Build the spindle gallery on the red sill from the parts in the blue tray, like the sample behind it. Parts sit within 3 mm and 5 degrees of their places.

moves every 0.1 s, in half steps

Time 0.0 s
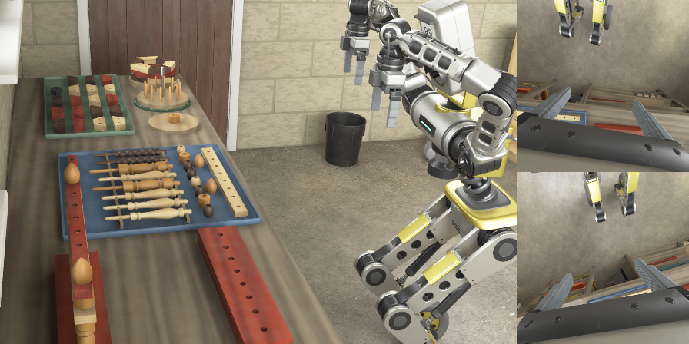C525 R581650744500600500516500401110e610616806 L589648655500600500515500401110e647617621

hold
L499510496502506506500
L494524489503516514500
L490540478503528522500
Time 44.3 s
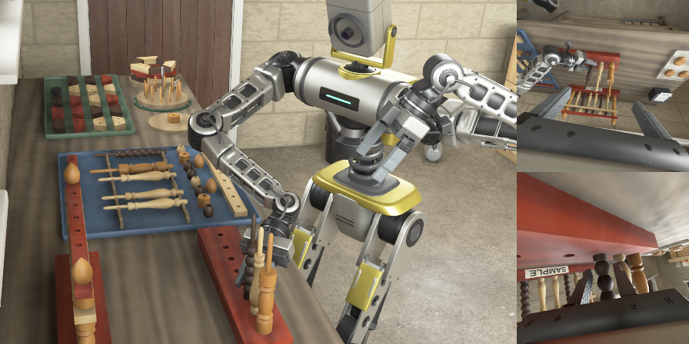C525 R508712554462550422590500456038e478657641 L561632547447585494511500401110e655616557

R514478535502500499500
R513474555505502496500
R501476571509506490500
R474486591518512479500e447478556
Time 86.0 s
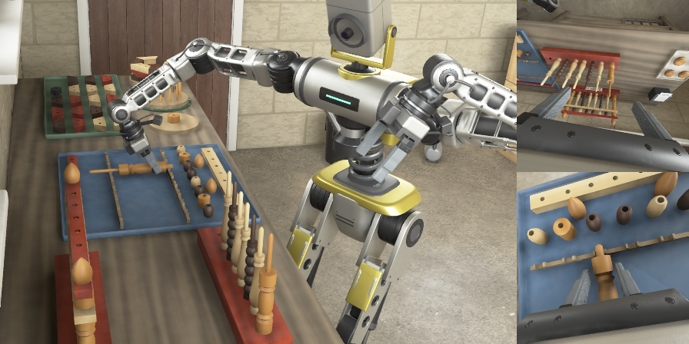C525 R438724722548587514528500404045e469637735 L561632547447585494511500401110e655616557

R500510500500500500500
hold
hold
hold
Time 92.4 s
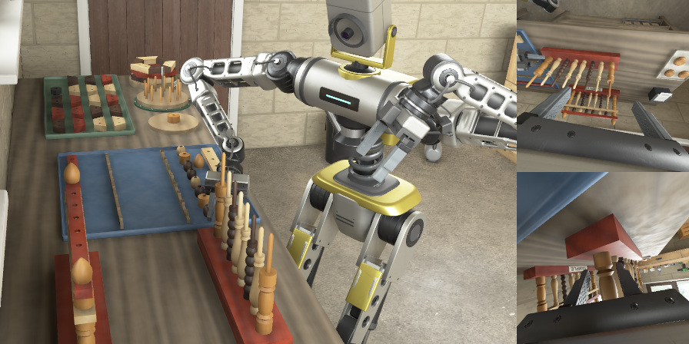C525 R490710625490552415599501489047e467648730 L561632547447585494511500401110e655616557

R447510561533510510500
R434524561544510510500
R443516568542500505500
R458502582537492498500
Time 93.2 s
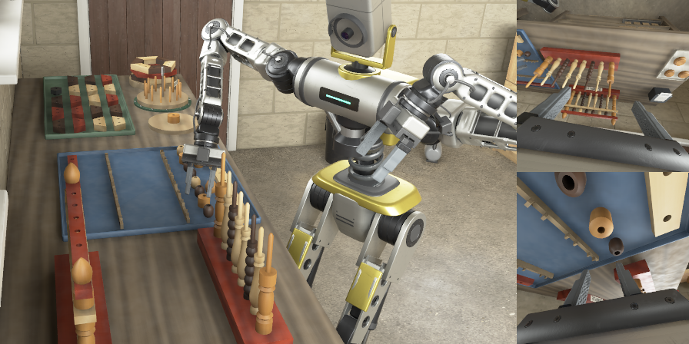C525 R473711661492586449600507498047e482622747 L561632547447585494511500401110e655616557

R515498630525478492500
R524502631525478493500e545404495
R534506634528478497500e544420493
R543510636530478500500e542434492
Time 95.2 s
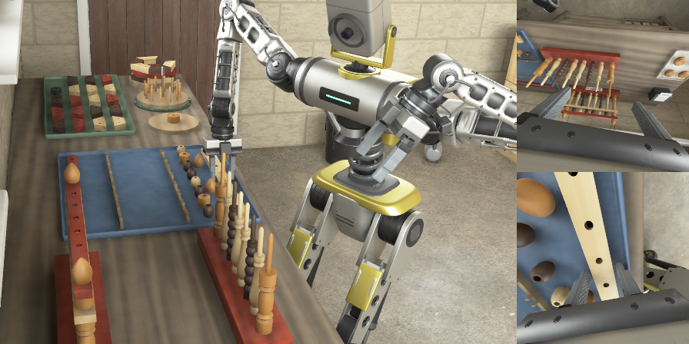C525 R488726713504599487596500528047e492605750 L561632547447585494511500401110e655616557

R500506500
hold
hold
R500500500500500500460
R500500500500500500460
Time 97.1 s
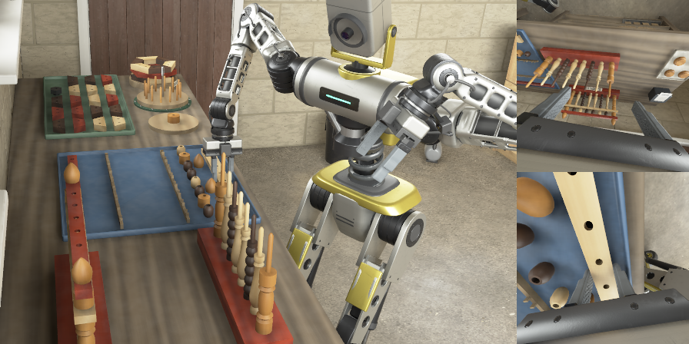C525 R488726713504599487596500528036e508616760 L561632547447585494511500401110e655616557

Re546536518
Re536528513
hold
hold
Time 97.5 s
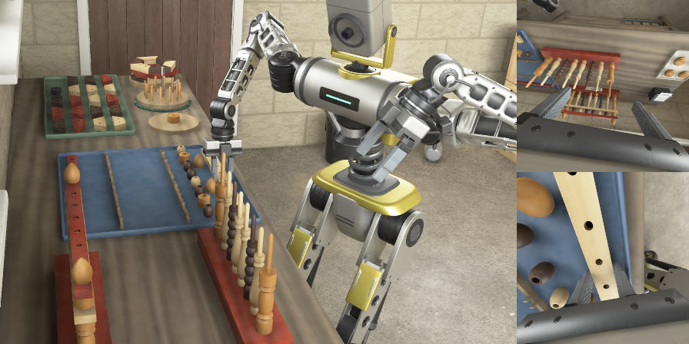C525 R488726713504599487596500528036e515621763 L561632547447585494511500401110e655616557

R500472500
R497442497497500499500
R484426478496500495500e523468500
R466424457493502492500e499492498
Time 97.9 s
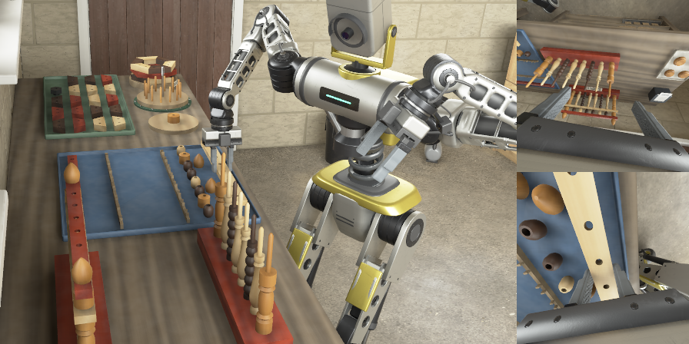C525 R486716712505599486596499528036e519616762 L561632547447585494511500401110e655616557

R451428437487502487500e469512496
R442432423484502484500e440524491
R435434410483502482500e422536489
R436432401483502482500e410540478
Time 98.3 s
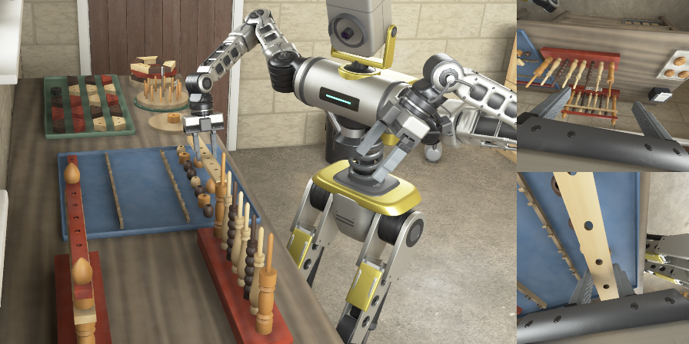C525 R475702696515596476596491527036e508620761 L561632547447585494511500401110e655616557

R446430394487500486500e404536467
R460428389492500490500e407534462
R475428386
R490430385501502502500
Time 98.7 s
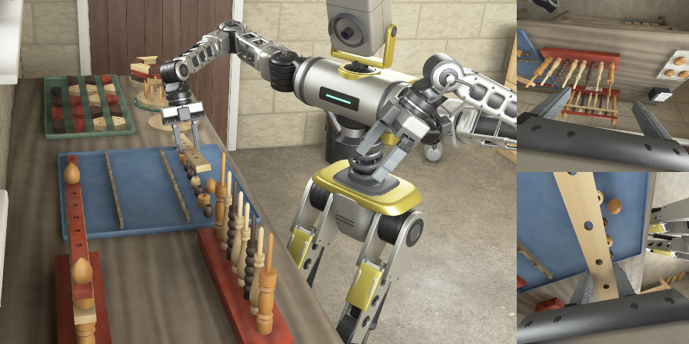C525 R465686673523593470595485527036e487627752 L561632547447585494511500401110e655616557

R504432384502500506500
R515434383504498507500
R521438383507498508500
R527442383507500508500
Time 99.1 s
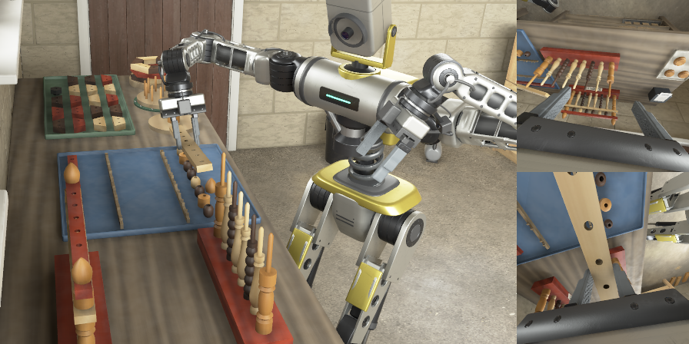C525 R468672648518595474596489527036e467632733 L561632547447585494511500401110e655616557

R534446383507500508500
R540448383507498508500e441488349 Le500502500
R546452381507496508500e461474344
R552458381507496508500
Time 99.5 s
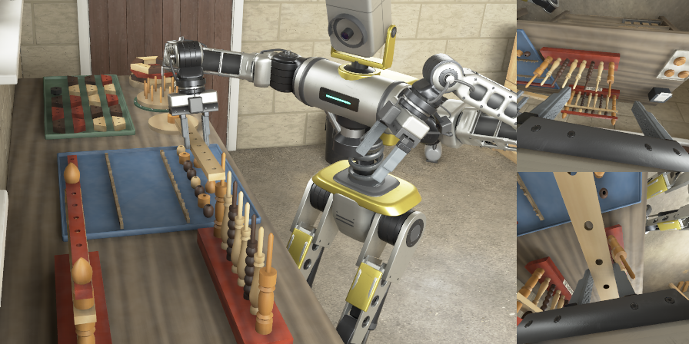C525 R476661623513597481596493528036e455629701 L561632547447585494511500401110e655616557

R557466383507498508500
R561472384507498508500
R566478384504500507500
R572484384502500506500e544468371
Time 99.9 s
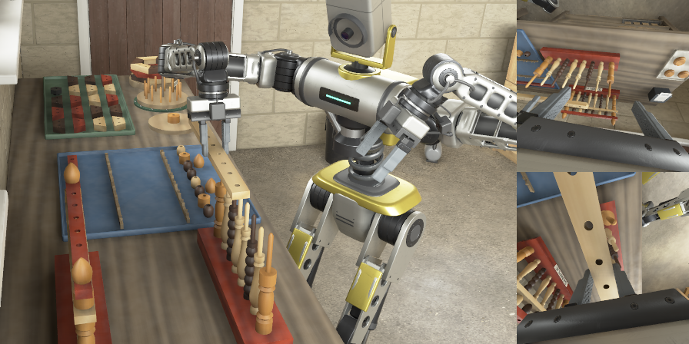C525 R488655598507599486596497528036e457623669 L561632547447585494511500401110e655616557

R573492388499500504500e556472379
R572498395499500504500e562480392
R552516423
R529528454
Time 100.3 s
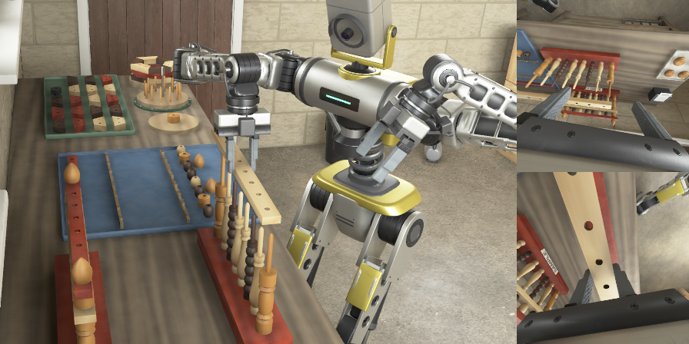C525 R502655577504599488596500527036e469619647 L561633546447585494511500401110e655616557

R511524482
R504510494
hold
R500500500
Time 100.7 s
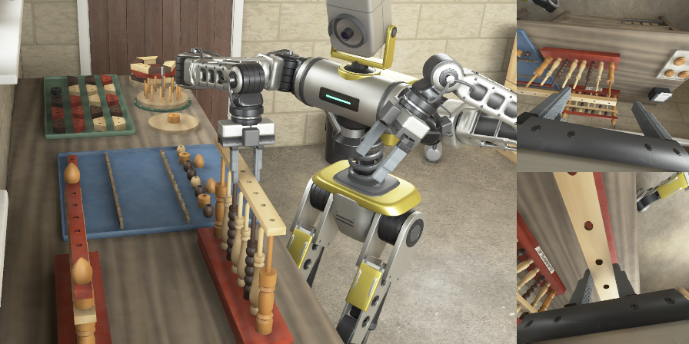C525 R504658575504599487596500528036e470621645 L561632547447585494511500401110e655616557

hold
hold
hold
R501510502501500502500
R501520502
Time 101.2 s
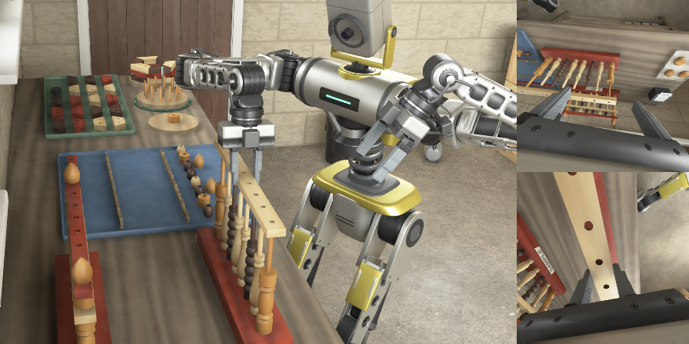C525 R504660575503599487596500528036e470621645 L561632547447585494511500401110e655616557

R499524503
R498522501
R500522500
R502524499
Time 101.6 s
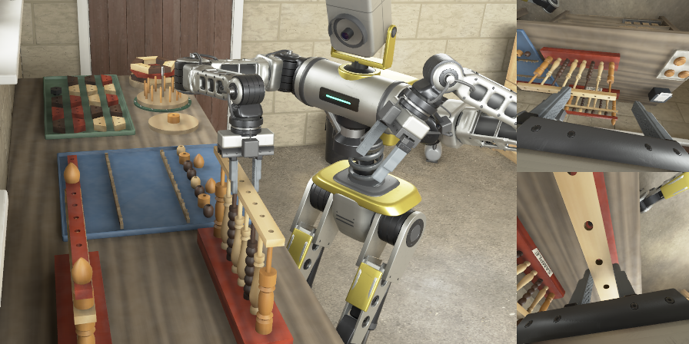C525 R504665575503599487596500528036e469624645 L561632547447585494511500401110e655616557

R500526500
R500528500
R500536500
R500546500
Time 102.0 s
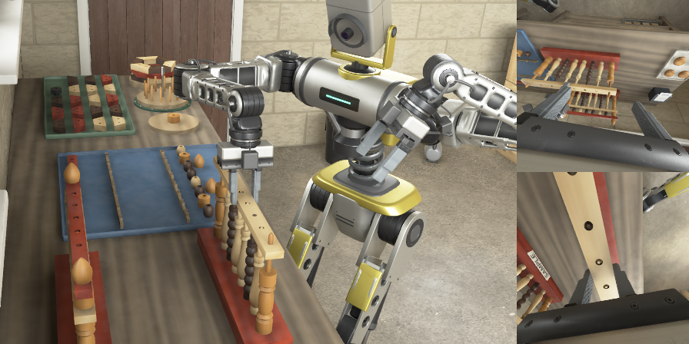C525 R504672575503599487596500528036e469627645 L561632547447585494511500401110e655616557

R500552500
R500552500e497520503
R501540502
R501526502
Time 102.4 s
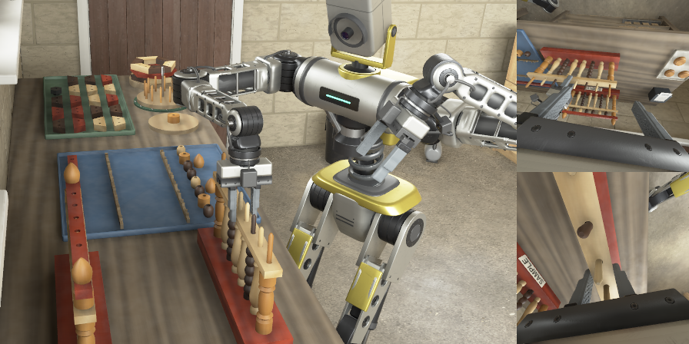C525 R504682575503599487596500528036e468632646 L561632547447585494511500401110e655616557

R500512500
hold
hold
R500502500500500500512
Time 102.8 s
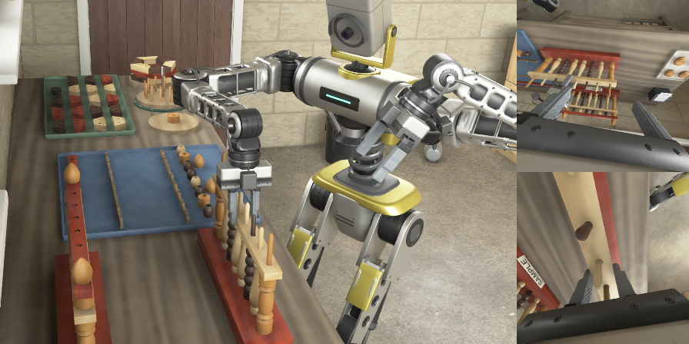C525 R504683575503599487596500528038e468633646 L561632547447585494511500401110e655616557

hold
hold
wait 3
R500478500
R499454503
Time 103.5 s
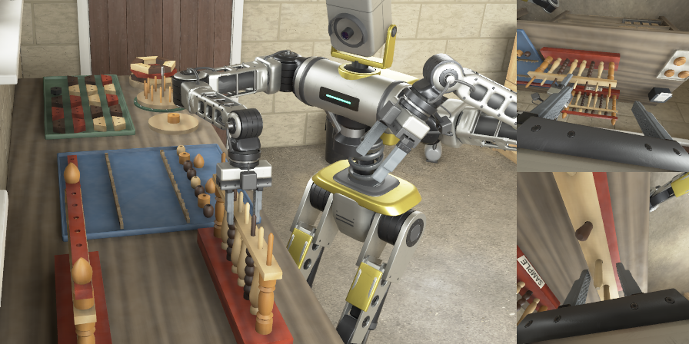C525 R504682575503599487596500528048e468632646 L561632547447585494511500401110e655616557

R493432517497498499500
R484424539496498495500
R472426567492500490500
R464436586490500489500e450482600
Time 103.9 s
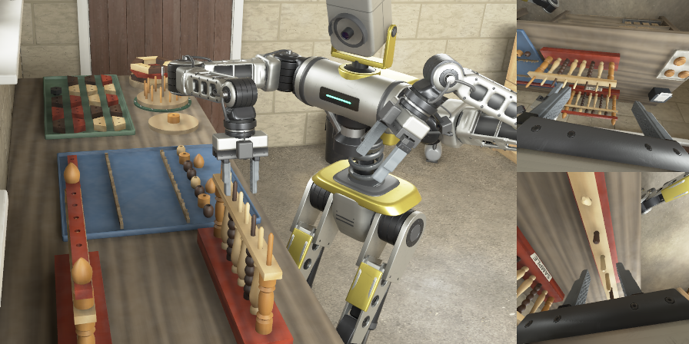C525 R501667583507598483596498528048e463627654 L561632547447585494511500401110e655616557

R459446601487498487500
R459456607487498486500
R460472611487498486500
R461486613487498487500
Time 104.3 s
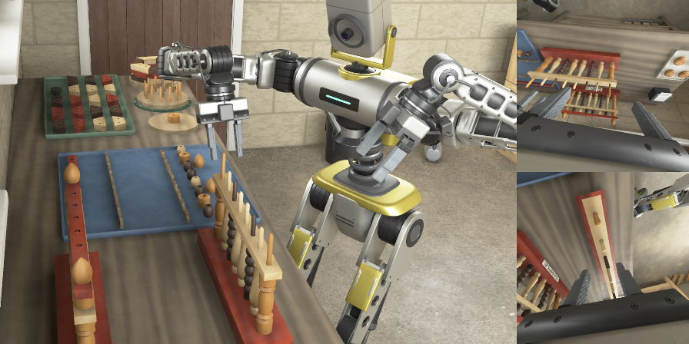C525 R492657605516595473595492530048e454628682 L561632547447585494511500401110e655616557

R461508613485500488500
R463530612484500491497
R467552607485498493500
R472568596485498494500
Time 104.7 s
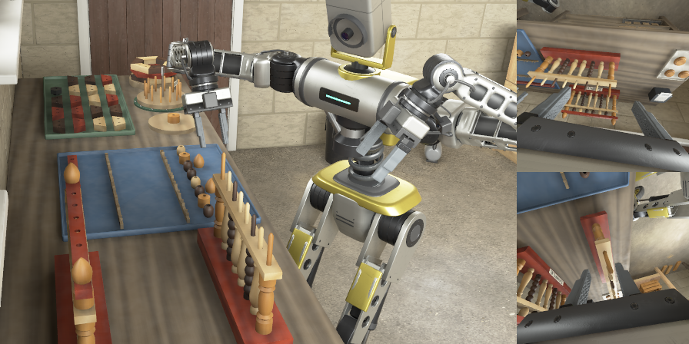C525 R484662629523590462594489532045e459633717 L561632547447585494511500401110e655616557

R476580589486500496500
R479586586485502499500
R482590582485504499500
R486592581485504501500e586462578
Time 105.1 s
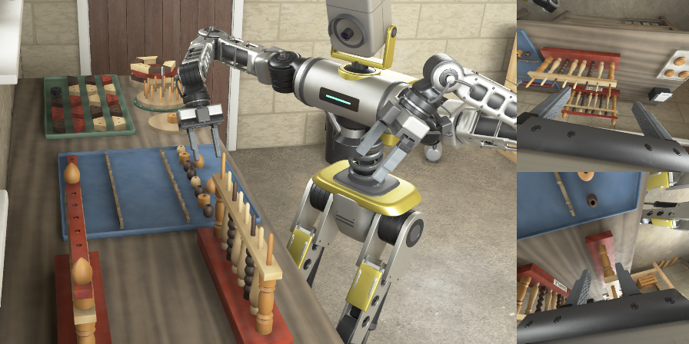C525 R480680647524584452594491532045e477629744 L561632547447585494511500401110e655616557

R488594580486504503500
R489594578485504505500
R493596577486504507500
R493592570487504506500
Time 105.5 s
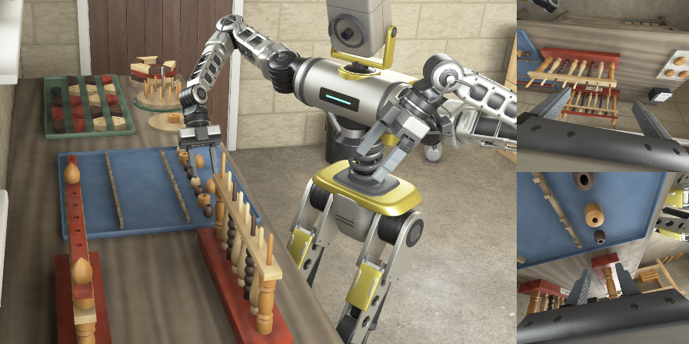C525 R478701663520579442596497529045e490622754 L561632547447585494511500401110e655616557

R495578553491502505500
R497560533495500504500
R499534515498500501500
hold
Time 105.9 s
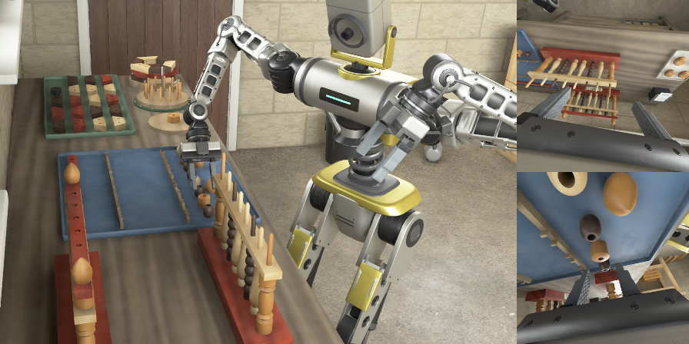C525 R477714671518577438596500528045e491624754 L561632547447585494511500401110e655616557

hold
hold
hold
R502518499
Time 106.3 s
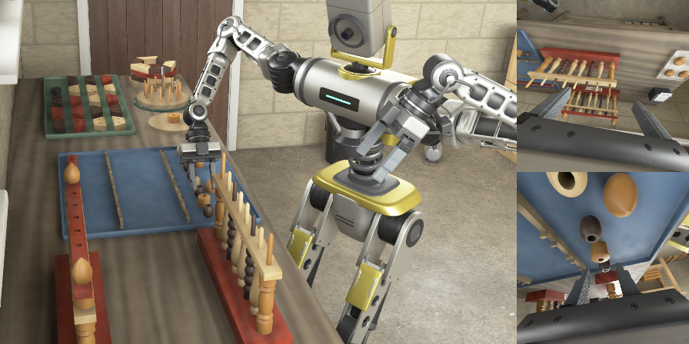C525 R477714671518577438596500528045e491624754 L561632547447585494511500401110e655616557

R501538497
R501546497
R499544498
R500534500
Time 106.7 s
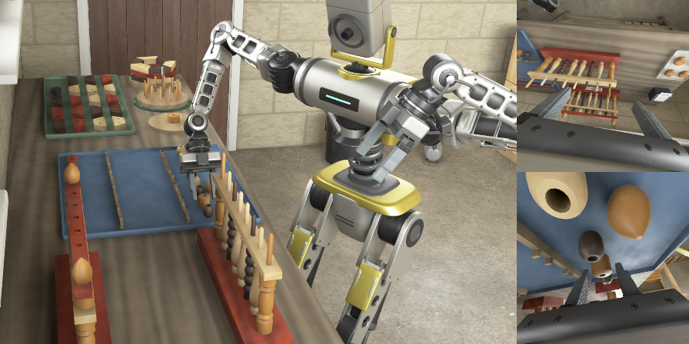C525 R477722671518577438596500528045e486628751 L561632547447585494511500401110e655616557

R500520500
R500508500
hold
hold
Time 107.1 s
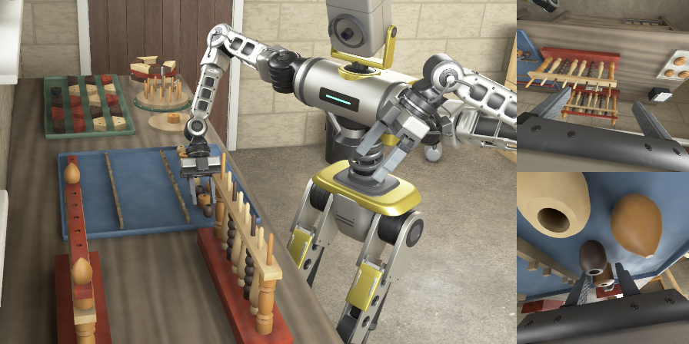C525 R477725671518577438596500528045e484629750 L561632547447585494511500401110e655616557

R500500500500500500460
R500500500500500500460
R500500500500500500469
hold
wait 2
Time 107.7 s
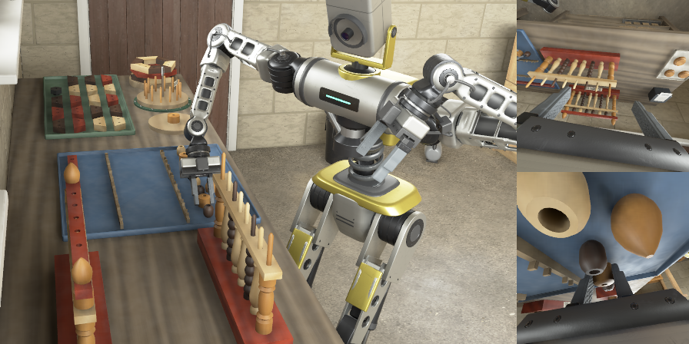C525 R477725671518577438596500528032e484629750 L561632547447585494511500401110e655616557

R500476500
R498452494
R494432470
R489424438501500497500
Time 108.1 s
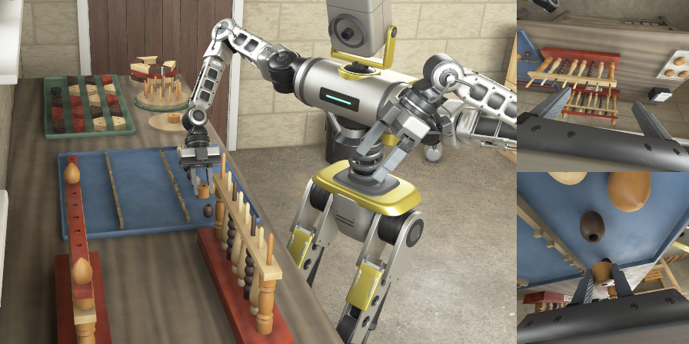C525 R476714667518577439596500528032e487626752 L561632547447585494511500401110e655616557

R481426409502502493500
R479434391504502492500
R479438384504502492500
R480440382502504493500
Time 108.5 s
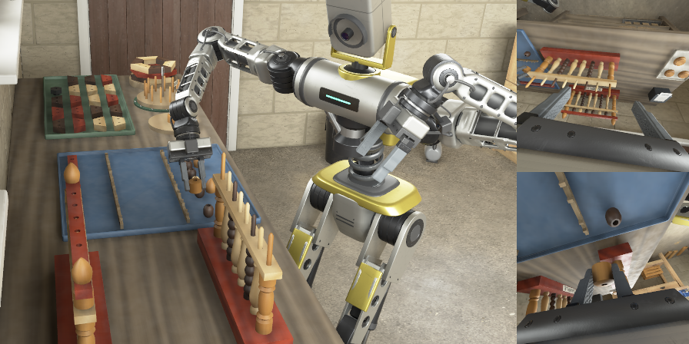C525 R472700644521578441596494527032e477630744 L561632547447585494511500401110e655616557

R484440381500506494500
R489442381502506495500e433532411
R495444381502506495500e438522399
R501444379501506496500e445508394
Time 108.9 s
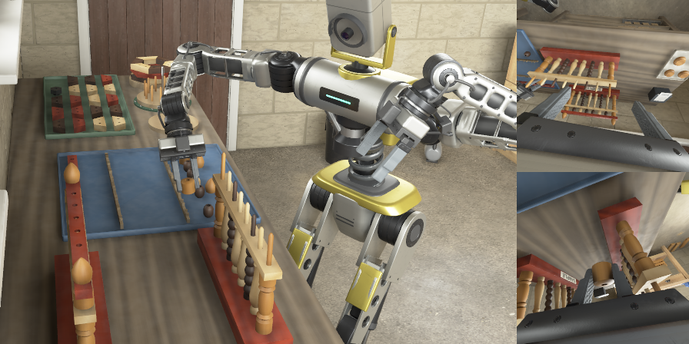C525 R470688619522578441597490523032e463637725 L561632547447585494511500401110e655616557

R509446378499508498500
R517448378499508498500
R526450379500508500500
R535452382498510501500
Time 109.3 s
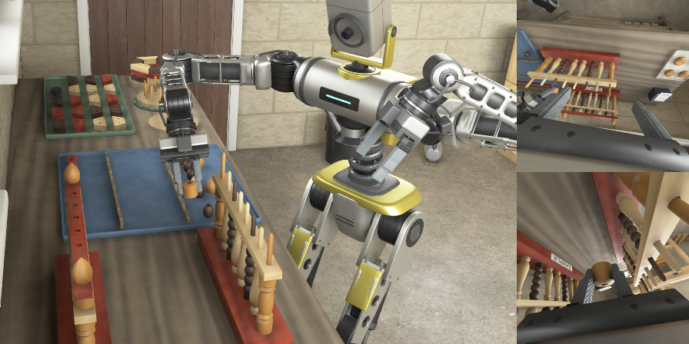C525 R474677593519578440598489518032e455637700 L561632547447585494511500401110e655616557

R545456385499510503500
R554458388499510503500e506474375
R561460390498512505500
R567464392498512505500
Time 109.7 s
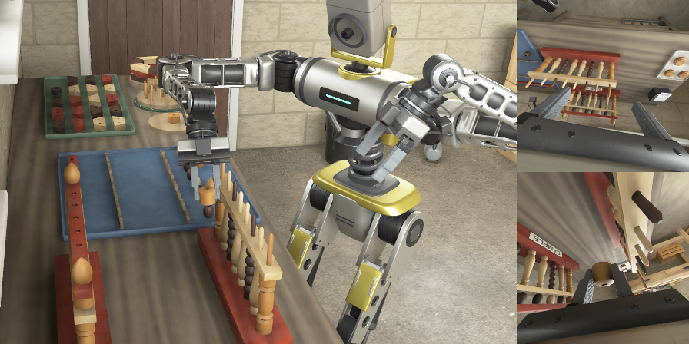C525 R486668569512578438599492510032e455632674 L561632547447585494511500401110e655616557

R572466395498512505500
R574466396498512505500e553470382
R577468397498512507500e566462386
R577470399498512507500
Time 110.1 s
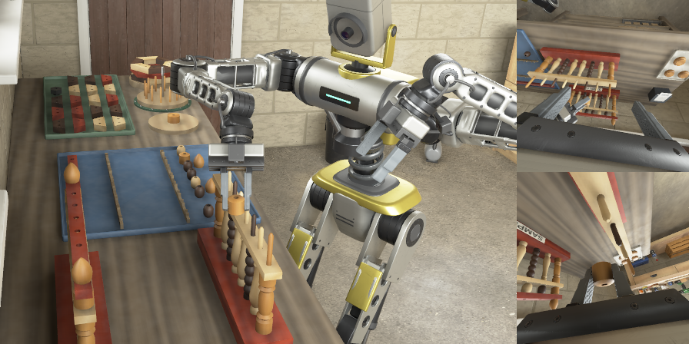C525 R502661546504577437600496501032e466626649 L561633547447585494511500401110e655616557

R579472403498512507500
R574474409498510505500
R557490432499508504500
R536506456499506503500
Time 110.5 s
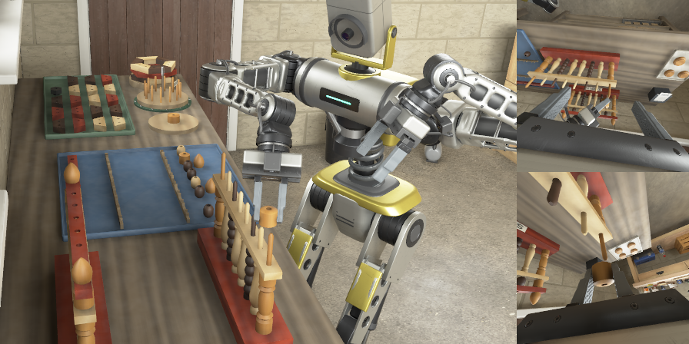C525 R516657530496577437600500494032e485622630 L561632547447585494511500401110e655616557

R516510478
hold
hold
R500500500
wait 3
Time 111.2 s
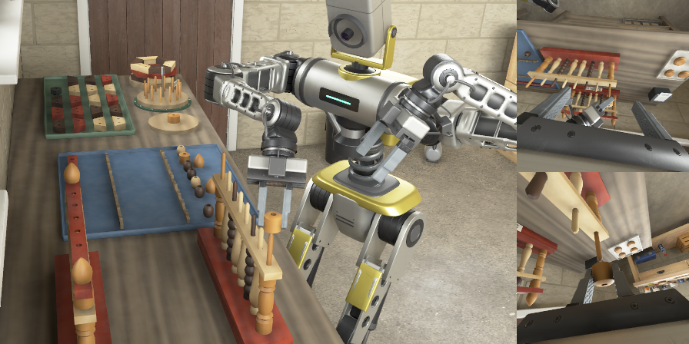C525 R517658528496577436600500493032e488623628 L561632547447585494511500401110e655616557

R498510501
R498518501
R498528501e496506501
R500534500
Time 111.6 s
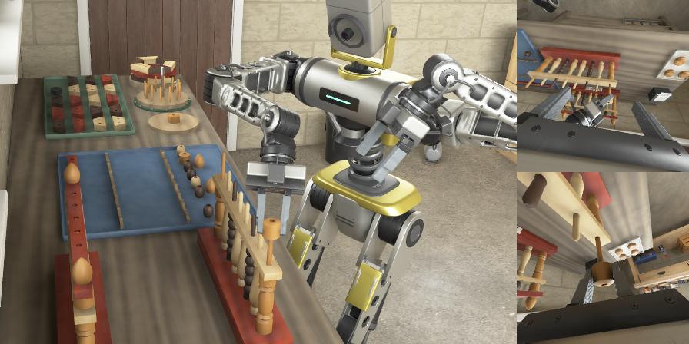C525 R517664528496577436600500493032e488625628 L561632547447585494511500401110e655616557

R500546500
R501556502
R500554500
R500548500
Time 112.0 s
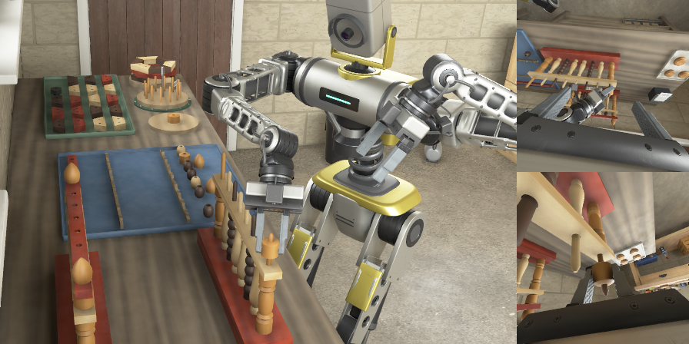C525 R517674528496577436600500493032e487630628 L561632547447585494511500401110e655616557

R500534500
R500520500
R500510500
hold
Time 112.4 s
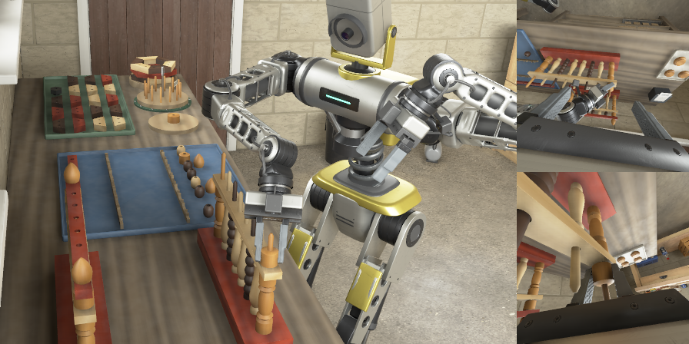C525 R517677528496577436600500493032e487632628 L561632547447585494511500401110e655616557

hold
R500500500500500500512
hold
hold
R500500500
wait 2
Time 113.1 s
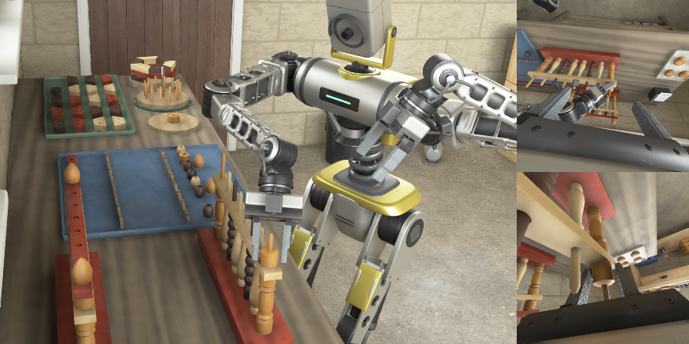C525 R517678528496577436600500493044e487632628 L561632547447585494511500401110e655616557

R500484513
R500468530
R492458545500498500500e463466528
R484458558501498497500
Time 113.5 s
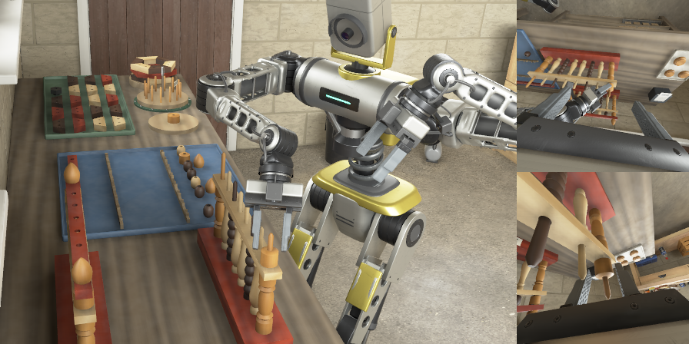C525 R516672533496577436600500494044e483629631 L561632547447585494511500401110e655616557

R470456574504496494500
R458458586506494492500
R449458596504492492500
R444460606506492492500
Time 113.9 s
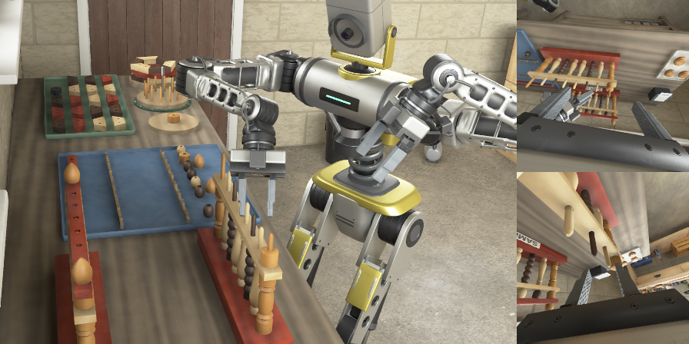C525 R508663551502578437600496498044e468625646 L561632547447585494511500401110e655616557

R439468612506494492500e437488611
R436482615505494490500
R436496615505494490500
R434510616507494491500
